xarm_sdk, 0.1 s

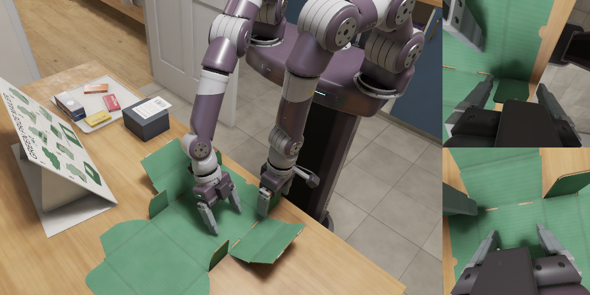R 487 41 840, 0 45 -89, 100 0 0, 84. L 362 108 858, 0 0 -100, -100 0 0, 94. Base. Camera 930 385 1617, -56 -47 -68, -66 75 3
right.set_servo_cartesian([487.1, 41.2, 839.9, -180.0, -27.0, 90.0])
right.set_gripper_position(760)
left.set_servo_cartesian([362.1, 108.4, 857.6, 179.9, 0.0, -90.2])
left.set_gripper_position(846)
base.move(0.0, 0.0, 0.0)

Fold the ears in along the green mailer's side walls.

right.set_servo_cartesian([484.9, 40.9, 828.1, -179.5, -26.8, 89.7])
right.set_gripper_position(766)
left.set_servo_cartesian([367.0, 110.0, 857.3, 179.9, 0.0, -90.2])
left.set_gripper_position(850)
